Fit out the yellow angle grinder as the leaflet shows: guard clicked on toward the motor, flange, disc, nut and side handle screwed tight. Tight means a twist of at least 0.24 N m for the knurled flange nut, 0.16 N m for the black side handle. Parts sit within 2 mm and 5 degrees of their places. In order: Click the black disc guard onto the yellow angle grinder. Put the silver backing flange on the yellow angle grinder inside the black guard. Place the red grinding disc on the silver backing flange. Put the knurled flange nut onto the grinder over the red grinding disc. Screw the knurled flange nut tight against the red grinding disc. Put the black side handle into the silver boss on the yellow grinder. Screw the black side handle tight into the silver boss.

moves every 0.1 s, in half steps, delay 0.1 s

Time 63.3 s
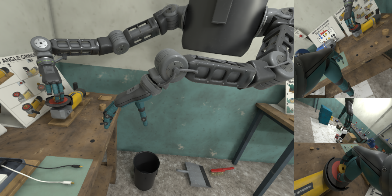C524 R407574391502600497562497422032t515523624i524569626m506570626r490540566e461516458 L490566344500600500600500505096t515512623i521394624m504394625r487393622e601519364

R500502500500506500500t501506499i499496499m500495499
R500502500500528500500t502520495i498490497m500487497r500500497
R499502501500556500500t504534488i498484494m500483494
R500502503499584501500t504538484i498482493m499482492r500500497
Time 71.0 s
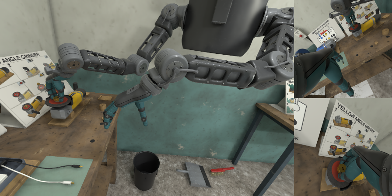C524 R407575390497600502419497558027t513526624i524567625m506569625r489543555e489540442 L490566344500600500600500505096t515512623i521394624m504394625r487393622e601519364

R496500501501592501500t508538483
R497500500501564501500
R500500500501532501500
hold
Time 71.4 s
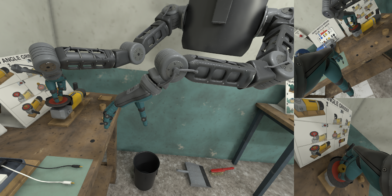C524 R406575390499600503470497595027t512526624i524567625m506569625r489543555e483522425 L490566344500600500600500505096t515512623i521394624m504394625r487393622e601519364

hold
hold
Rt504520494i498490497m500490496
R500500500500494500500t499500500i500499500m500499500
R500500500500472500500t500498500i500502500m500502500
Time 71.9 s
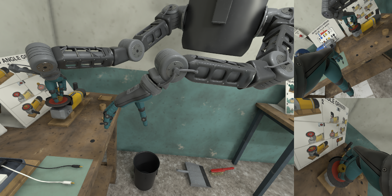C524 R407575390498600503473496596027t513526624i524567625m506569625r489543555e482520424 L490566344500600500600500505096t515512623i521394624m504394625r487393622e601519364

R500500500501444501500t500496500i500504500m500504500
R503502500501414501500t501493500i500507500m500506500r500499503
R504502502503396500500t501494500i500505500m500505500r501498506
R504502504501384499500i500502500m501500500r501498508e521580620
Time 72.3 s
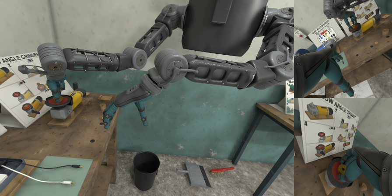C524 R406574390497600503442496581037t514521624i524572625m506574625r489543556e487533433 L490566344500600500600500505096t515512623i521394624m504394625r487393622e601519364

R503502503500378500500t501498500m500498500
R501502504500376500500t501500500i499500500m501500500r500499505
R501502501500376500500t501508500i499497500m500499500r500500502
R500502503500376500500t500514498i499494499m500496499r500501498e467496618
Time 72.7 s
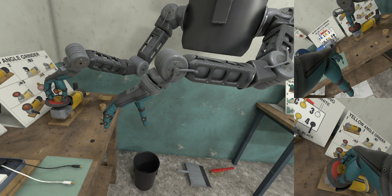C524 R407575390496600501401496511042t516517624i524574625m506574625r490540564e490546457 L490566344500600500600500505096t515512623i521394624m504394625r487393622e601519364

R498502504500374500500t501519496i499492499m499493498r500500497
R497502506499380499500t500512497r500500497
R494500505499386499500t498506499i500497500m500497500r500500497
R494500505499392499500t496502500i500499500m501498500e443450523
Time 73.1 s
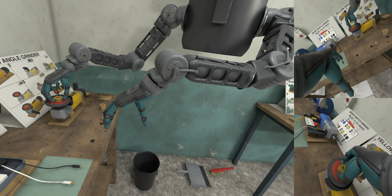C524 R408575390496600499427497432029t518527623i523569625m506572624r490540562e482542478 L490566344500600500600500505096t515512623i521394624m504394625r487393622e601519364

R494502505499392499500t496501500m501500500r500500497e445450491
R494502503500392497500t496500500i500501500r500501498e443444463
R494502503501390499500t496499500m500501500r500501500
R494502503501390499500i501502500r500500502
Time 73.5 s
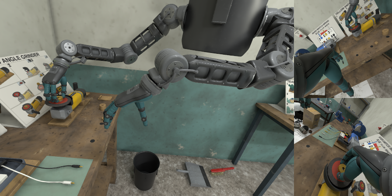C524 R408575391498600498494498400030t518525624i523569625m506572624r490541559e471532478 L490566344500600500600500505096t515512623i521394624m504394625r487393622e601518364

R496502501500400497500r500499503
R497502500500420497500t497499500r500499503
R500502500500452497500
Rt499499500r500500502
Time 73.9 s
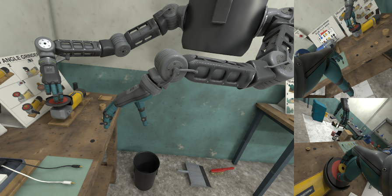C524 R407575391501600497559497419033t516524624i524571625m506572625r490541562e462518459 L490566344500600500600500505096t515512623i521394624m504394625r487393622e601519364

hold
Rm500501501 L501500501
R501502501r500500501
hold
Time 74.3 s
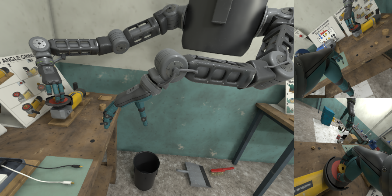C524 R407575391501600498565497424034t516523624i524571625m506572625r490541564e461515455 L490566344500600500600500505096t515512623i521394624m504394625r487393622e601518364

hold
Rt500508499i499497500m500497499
Rt501521495i499490498m500490497r500500498
R500502500500502500500t503534488i498484496m499484494r500500497
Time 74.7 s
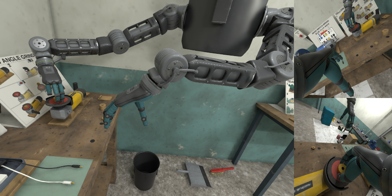C524 R407575391501600498565497424033t516523624i524571625m506572625r490540564e461515455 L490566344500600500600500505096t515512623i521394624m504394625r487393622e601519364

R501502499t504536486i498482495m499484494
Rt504536485i498481495m499483494r500500497
R501502499500508497500t504536485m500482494
R501502499500532497500i497482494r500501497
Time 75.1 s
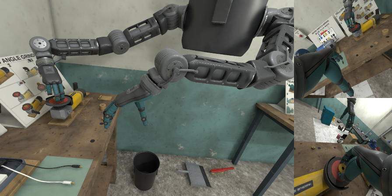C524 R407575391501600498565498424028t516526624i524568625m506570624r490541561e461516456 L490566344500600500600500505096t515512623i521394624m504394625r487393622e601519364

R501504499499558499500r500501497
R503504500500584500500
R503504497499602499500e552578591
R501502499497612500500t504537484m499484493r500501499e573588561
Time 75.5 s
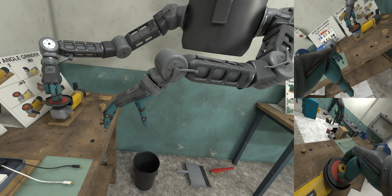C524 R407575391500600498536498407028t516526624i524568625m506569625r490542557e465524468 L490566344500600500600500505096t515512623i521394624m504394625r487393622e601519364

R500502500497614500500
R499502499497614500500e569562521
R497502497497614500500
R497502497496616501500
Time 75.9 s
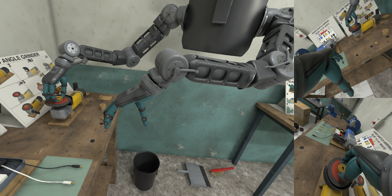C524 R407575391498600499462498408027t515526624i523568625m505569625r490542556e478539478 L490566344500600500600500505096t515512623i521394624m504394625r487393622e601519364

R497502497497620500500
R496502498499626501500
R496502498499630501500
R496502498499630501500
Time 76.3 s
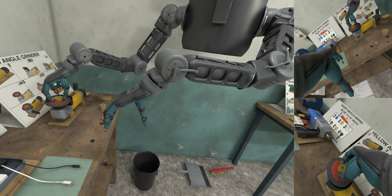C524 R407575390497600500407497464027t515526624i523568625m505569625r490542556e489547467 L490566344500600500600500505096t515512623i521394624m504394625r487393622e601519364

R496502498499630501500
R494502500501628501500
R496502501501624501500
R496502501501616501500
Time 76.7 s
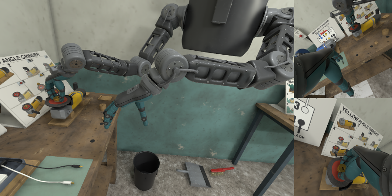C524 R407575390497600501413497550027t514526624i523568625m505569625r490542556e493542443 L490566344500600500600500505096t515512623i521394624m504394625r487393622e601519364

R496502501501602501500
R496502501501586501500
R499500501501558501500
R500500503501528501500
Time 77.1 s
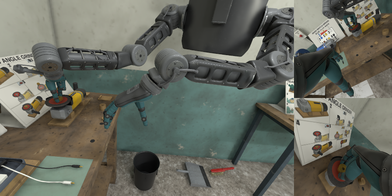C524 R406575390499600503466497594027t512527624i523568625m505570625r490542556e485523424 L490566344500600500600500505096t515512623i521394624m504394625r487393622e601519364

hold
Rt509536484i498482494m500482493r500501499
hold
Rt505525492i498488497m500488496
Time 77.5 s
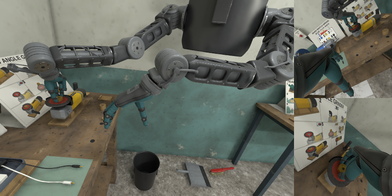C524 R406575390499600503477497597027t513527624i524568625m506570625r490543556e482518422 L490566344500600500600500505096t515512623i521394624m504394625r487393622e601519364

R499502501501500501500t500506499i499497500m500497500r500499501
R498502504501492501500t499498500i500501500m500502500
R500502503501466501500t499497500i500503500m500504500
R501502501501438499500t500494500i500506500m500506500r500500501
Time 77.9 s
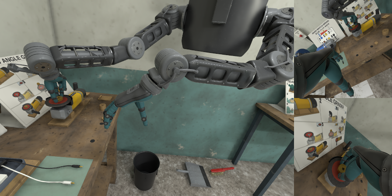C524 R406575390498600503476496597030t513525624i523569625m505571625r490543556e483519423 L490566344500600500600500505096t515512623i521394624m504394625r487393622e601519364

R504502502501412499500t501495500i500505500m500505500r500499505
R504502502503398500500i500502500m501504500r500498506e540598593
R506502503501386501500t502497500m501500500r500498506
R504502502500380500500t501499500m501497500r500499505
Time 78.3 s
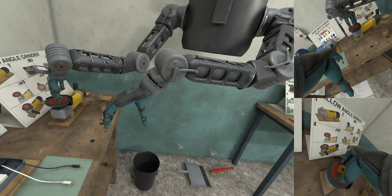C524 R406575390497600503429496570042t514519624i523574625m506577625r490541561e491537435 L490566344500600500600500505096t515512623i521394624m504394625r487393622e601519364

R504502502500376500500t501507500i500498500m500498500
R503502500500374500500t500515498i500494499m500495499r500501499e488526623
R501502501500374500500t501523495i499490498m499492498r500500497
R498502504500376500500t500515497i499493499m500494499r500500497
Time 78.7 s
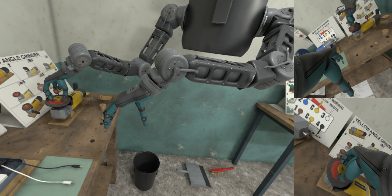C524 R407575390496600500400496493034t516524624i523572625m506574625r490540565e493548459 L490566344500600500600500505096t515512623i521394624m504394625r487393622e601519364

R497500506500378500500t498509498i500496500m500497500r500500497
R496500504500382500500t497504499i500499500m500499500r500500497
R496502504499386499500t496502499m500501500
R494502503499388499500t496501500i500501500r500501498e435446498
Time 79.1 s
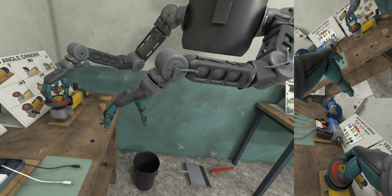C524 R408575390497600499440497420029t518526624i523569625m506572624r490541561e482543476 L490566344500600500600500505096t515512623i521394624m504394625r487393622e601519364

R494502503500386497500t496500500m500502501
R494502503501382499500r500501501
R494502503500388500500t497500500i500502501r500500502
R497502500499404499500t497499500r500499503
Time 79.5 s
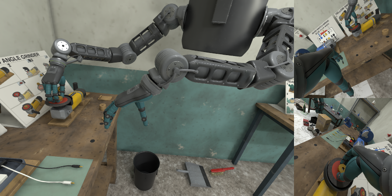C524 R407575391499600498515498401031t518525624i523570625m506573625r490541559e469531472 L490566344500600500600500505096t515512623i521394624m504394625r487393622e601519364

R500502500500432497500r500499503
R500502500500464497500m500501500
Rr500500502
hold
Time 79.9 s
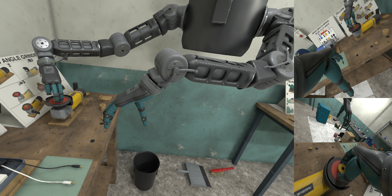C524 R407574391501600498560497420034t517524624i523571626m506574625r490540563e462519457 L490566344500600500600500505096t515512623i521394624m504394625r487393622e601519364

hold
Rr500500501
R501504499500502500500t499508499i500496499m500496499
Rt501521494i499490497m500490497r500500498
R501504499500502500500t502534488i498483495m500484495r500500497
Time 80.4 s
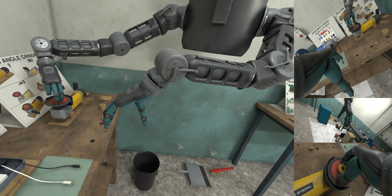C524 R407575391501600498561497421033t516524624i523571625m506573625r490541565e462518457 L490566344500600500600500505096t515512623i521394624m504394625r487393622e601519364

R501504499500502500500t503536485i498482494m500485494
R501504499500508500500t503536485i498481494m500485494r500500497
R501504499499530499500m499484494
R501504499499558499500t503536485r500500497
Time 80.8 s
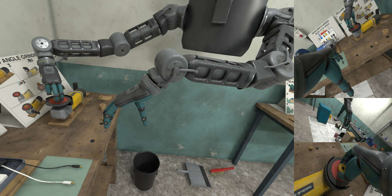C524 R407575391501600498559498419028t517527624i524569625m506570624r490541561e463519458 L490566344500600500600500505096t515512623i521394624m504394625r487393622e601519364

R501504499499588499500r500501497e542572586
R502504496497608500500e565586576
R502504496497618500500e579584555
R500504497497620500500r500501499
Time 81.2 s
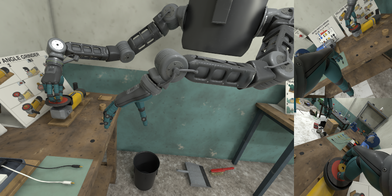C524 R407575391499600498510498401027t516527624i524569625m505570624r490541557e470532472 L490566344500600500600500505096t515512623i521394624m504394625r487393622e601519364

R499504496497620500500e572558507
R499504496497618503500
R497504497497620503500
R497504497499624501500
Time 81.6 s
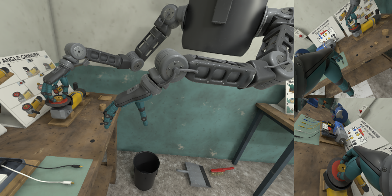C524 R407575391498600499434497425027t516527624i524568625m505570624r490542557e484544474 L490566344500600500600500505096t515512623i521394624m504394625r487393622e601518364

R496504498499628501500
R496504498499630501500
R496504501500630503500
R496504501501630501500e490450384
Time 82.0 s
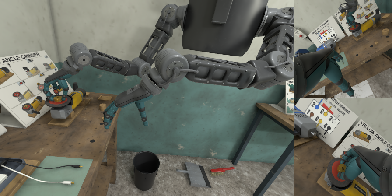C524 R407575390497600500400497501027t515527624i524568625m505570624r490542557e494548455 L490566344500600500600500505096t515512623i521394624m504394625r487393622e601519364

R496504501501626501500
R494504503501618501500
R496504504501608501500t506537484r500501499
R497504506503590503500
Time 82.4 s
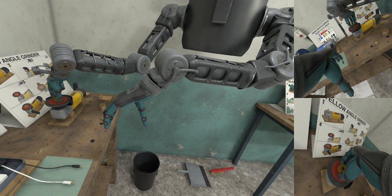C524 R407575390498600502435497576027t514527624i524568625m505570624r490542557e491535433 L490566344500600500600500505096t515512623i521394624m504394625r487393622e601519364

R497504506503574503500
R498504504501548501500
R501502504500524500500
R501502504t509537484i497483495
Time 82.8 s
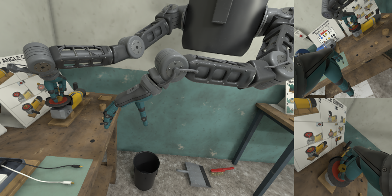C524 R406575390499600503480497598027t513527624i524568625m505570624r490543556e481516422 L490566344500600500600500505096t515512623i521394624m504394625r487393622e601519364

hold
hold
hold
hold
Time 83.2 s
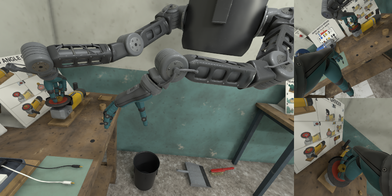C524 R406575390499600503483497599027t515527624i523568625m505570624r490543556e481515422 L490566344500600500600500505096t515512623i521394624m504394625r487393622e601519364

R500504503503500500500t505525492i499488497m501489497
R500502503503496500500t501506499i500497500m500497500
R500502503501476501500t500498500i500502500m500501500
R500502503500454500500t500497500i500504500m500503500
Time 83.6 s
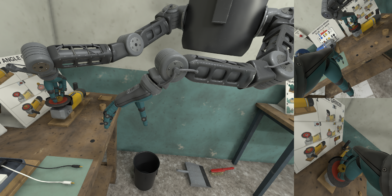C524 R406575390498600504481496598029t515525624i524569625m505571625r490543556e481515422 L490566344500600500600500505096t515512623i521394624m504394625r487393622e601518364

R503502503501430499500t500496500i500505500m500505500
R504500502501414499500
R504502502501402501500m500500499
R504502502501390501500t499499500i500499500m500497500
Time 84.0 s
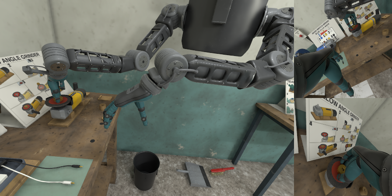C524 R406575390497600503435496576038t515521624i523573625m505575625r490543556e490533430 L490566344500600500600500505096t515512623i521394624m504394625r487393622e601518364

R503502503501380501500t499500499m500497500e518570620
R503502503501376499500
R503502503501376499500t499500499
R501502501500376500500
